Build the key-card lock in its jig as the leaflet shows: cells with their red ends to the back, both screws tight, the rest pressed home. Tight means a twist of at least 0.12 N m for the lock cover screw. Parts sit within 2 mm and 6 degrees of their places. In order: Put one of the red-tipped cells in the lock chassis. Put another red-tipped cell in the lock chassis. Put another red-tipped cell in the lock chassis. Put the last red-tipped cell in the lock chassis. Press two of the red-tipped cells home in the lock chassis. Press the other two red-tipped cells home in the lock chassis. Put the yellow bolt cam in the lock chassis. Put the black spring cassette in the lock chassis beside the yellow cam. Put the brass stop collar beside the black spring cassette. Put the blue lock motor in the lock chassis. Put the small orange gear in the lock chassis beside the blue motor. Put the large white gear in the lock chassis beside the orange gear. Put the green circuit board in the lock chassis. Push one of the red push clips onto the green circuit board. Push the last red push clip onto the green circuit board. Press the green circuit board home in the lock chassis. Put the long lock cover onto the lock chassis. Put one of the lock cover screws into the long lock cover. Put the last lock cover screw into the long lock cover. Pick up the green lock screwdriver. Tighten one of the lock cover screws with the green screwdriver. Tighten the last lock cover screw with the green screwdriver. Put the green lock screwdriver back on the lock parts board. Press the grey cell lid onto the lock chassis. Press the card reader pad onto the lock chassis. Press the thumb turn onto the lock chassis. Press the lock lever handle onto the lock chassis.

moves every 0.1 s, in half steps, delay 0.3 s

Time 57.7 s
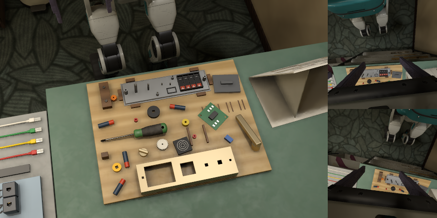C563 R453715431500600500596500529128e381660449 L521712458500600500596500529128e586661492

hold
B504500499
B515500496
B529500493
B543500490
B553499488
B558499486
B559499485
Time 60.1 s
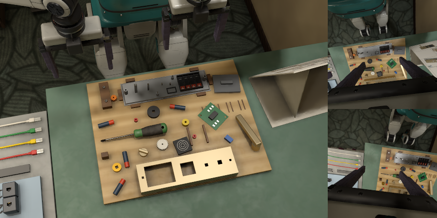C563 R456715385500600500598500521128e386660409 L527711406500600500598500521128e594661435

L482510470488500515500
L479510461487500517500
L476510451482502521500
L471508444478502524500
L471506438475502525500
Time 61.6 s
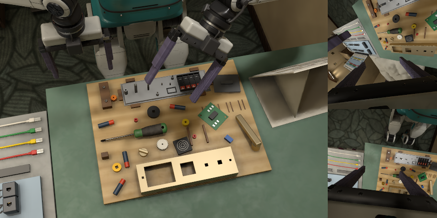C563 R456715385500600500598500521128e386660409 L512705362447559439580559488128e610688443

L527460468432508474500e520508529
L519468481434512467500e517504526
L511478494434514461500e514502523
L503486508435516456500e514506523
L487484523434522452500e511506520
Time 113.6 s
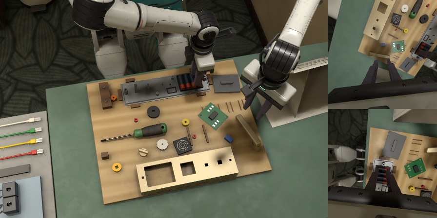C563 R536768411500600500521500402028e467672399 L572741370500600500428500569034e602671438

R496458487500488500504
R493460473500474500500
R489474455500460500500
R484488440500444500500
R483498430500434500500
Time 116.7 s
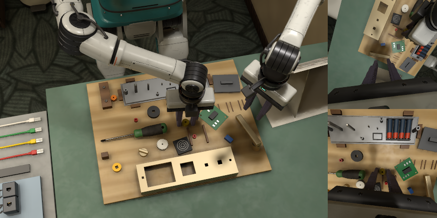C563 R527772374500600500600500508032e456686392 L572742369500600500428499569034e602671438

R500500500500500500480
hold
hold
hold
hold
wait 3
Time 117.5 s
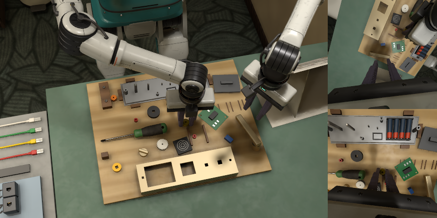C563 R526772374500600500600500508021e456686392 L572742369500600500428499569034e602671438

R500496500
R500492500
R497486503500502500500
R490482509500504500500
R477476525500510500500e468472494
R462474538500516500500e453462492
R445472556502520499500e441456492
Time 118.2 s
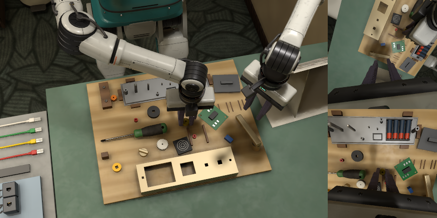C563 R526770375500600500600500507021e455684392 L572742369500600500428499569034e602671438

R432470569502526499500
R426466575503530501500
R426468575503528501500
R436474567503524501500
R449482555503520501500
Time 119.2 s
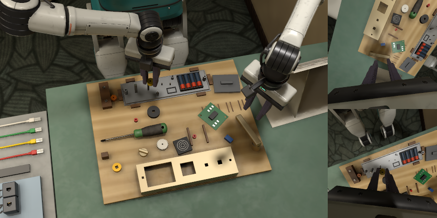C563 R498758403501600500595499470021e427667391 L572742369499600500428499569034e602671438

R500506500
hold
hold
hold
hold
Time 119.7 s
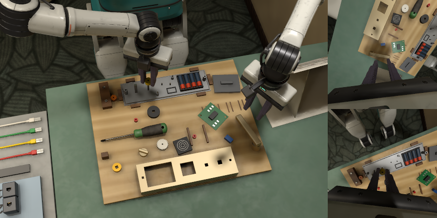C563 R497760403500600500595500469021e427668391 L572742369500600500428499569034e602671438

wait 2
R500502500
R499504498
R499504498
R500506500
R500510500
R500512500
R500510500
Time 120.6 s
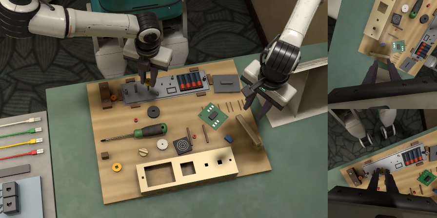C563 R497761403500600500595500469021e427668391 L572742369500600500428499569034e602671438

R500508500
R500506500
hold
hold
hold
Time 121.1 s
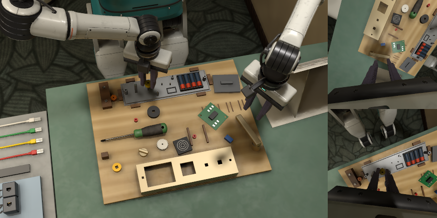C563 R497763403500600500595500469021e428670390 L572742369500600500428499569034e602671438

R500508500
R500516500
R500526500
R500532500e509512497
R500528500e508508497
R500518500
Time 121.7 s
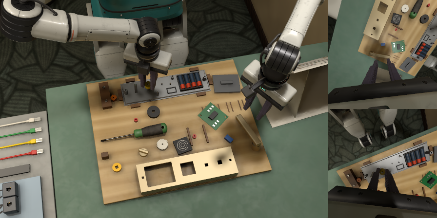C563 R497767403500600500595500469021e429672390 L572742369500600500428499569034e602671438

R500512500
R500508500
hold
hold
R500504500
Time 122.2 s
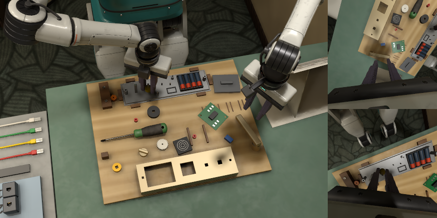C563 R497771403500600500595500469021e430673390 L572742369500600500428500569034e602671438

R500502500500500500510
R500502500500500500506
hold
hold
hold
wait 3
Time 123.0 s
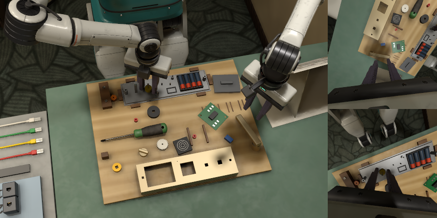C563 R497771403500600500595500469027e430673390 L572742369500600500428499569034e602671438

R500486500
R500470500
R500450500
R499438498
R502438493500504500500
R503450484500510500523
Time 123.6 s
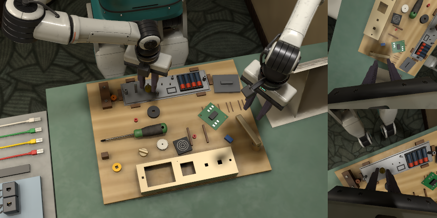C563 R497765403500600500595500469027e428670390 L572742369500600500428499569034e602671438

R506476467502516499500
R510500453502522499500
R511518444500526500500e511510496
R513526443500526500500e520512496
R513526449500522500500
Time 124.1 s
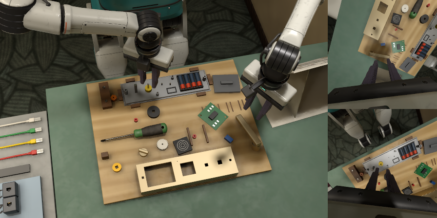C563 R499755396501600500591500459037e426666391 L572742369500600500428500569034e602671438

R508522460498518501500
R506514473498512501500
R503508484499508498500
hold
hold
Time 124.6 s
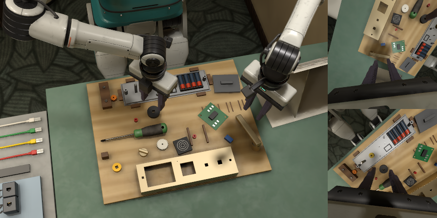C563 R502761384500600500581500442050e430670390 L572742369500600500428500569034e602671438

hold
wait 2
R502508499
R502516499
R500528500501500502500
R499534498
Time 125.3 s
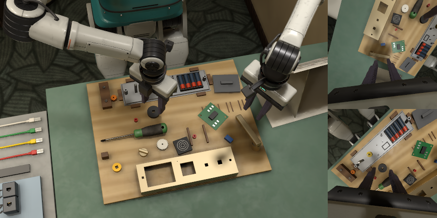C563 R502761383501600500581499441050e430671390 L572742369500600500428499569034e602671438

R500532500498500501500
R500526500
R500522500
R500516500
R500510500
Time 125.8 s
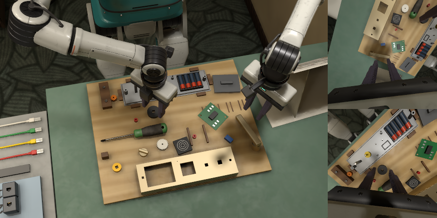C563 R502769383500600500581500441050e432675389 L572742369500600500428499569034e602671438

R502506499
hold
R500500500
hold
hold
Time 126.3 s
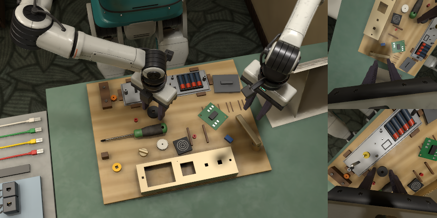C563 R502772383500600500581500441050e433676389 L572742369500600500428499569034e602671438

R500500500500500500480
hold
hold
hold
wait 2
R500494500
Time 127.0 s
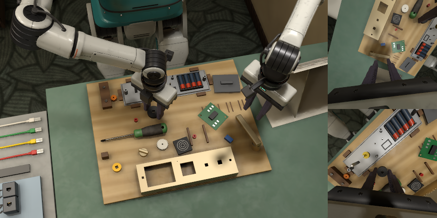C563 R502772383500600500581500441039e432676389 L572742369500600500428499569034e602671438

R500488500
R499478503
R494470508
R483462520500498500500
R473456534
R461450549503496501500
R454448557503494501500e455458517
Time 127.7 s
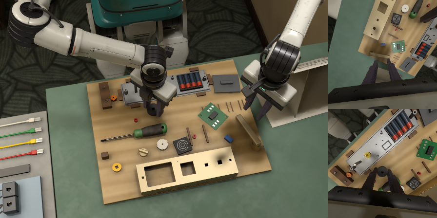C563 R501767384500600499581500441039e429672390 L572742369500600500428499569034e602671438

R455458555501494502500
R463472548501496502500
R476490531
R489506516503498501500
R496514506
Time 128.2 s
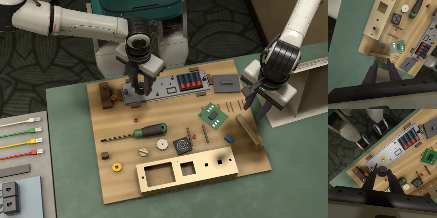C563 R490754398500600499583499445039e418663394 L572742369499600500428499569034e602671438

R499516503
R500514500
R500510500
hold
hold
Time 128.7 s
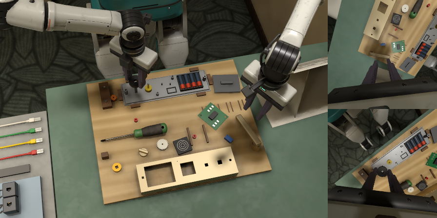C563 R487756401499600500584501446039e417664393 L572742369500600500428499569034e602671438

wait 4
R500502500499498498500
R500504500497494499500
R500506500498492501500
R500508500
R500510500500498500500
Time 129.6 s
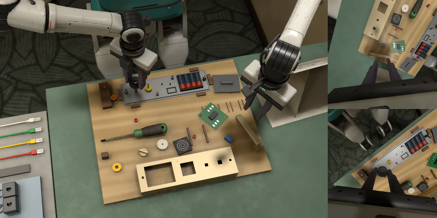C563 R487757401500600500585500447039e417665393 L572742369500600500428499569034e602671438

R500510500
R500510500500498500500
R500508500
R500506500
hold
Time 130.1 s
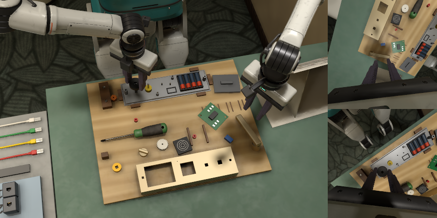C563 R487760401500600499586500450039e418666392 L572742369500600500428499569034e602671438

hold
hold
R500506500
R500514500
R500526500
R500532500
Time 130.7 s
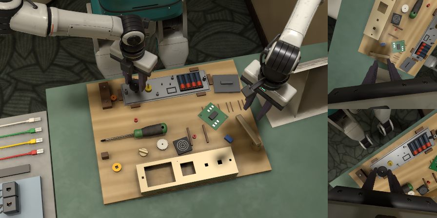C563 R487761401500600499587500450039e418667392 L572742369500600500428499569034e602671438

R500532500
R500528500
R500520500e508506497
R500514500e504502499
R502508499e504504499
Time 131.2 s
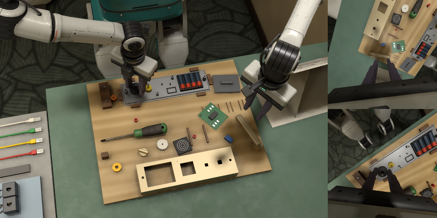C563 R487769401500600499587500450039e420671391 L572742369500600500428499569034e602671438

R500508500e502502499
hold
hold
hold
R500504500
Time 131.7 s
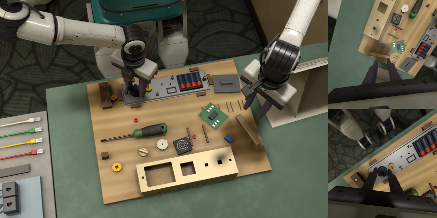C563 R487770401500600499587500450039e421671391 L572742369500600500428500569034e602671438

R500500500500500500510
R500500500500500500506
hold
hold
hold
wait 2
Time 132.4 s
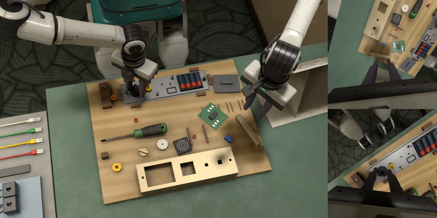C563 R487770401500600499587500450045e421671391 L572742369500600500428499569034e602671438

hold
R500488500
R500472500
R500452500
R499436498
R499436490
R495446478500500500491
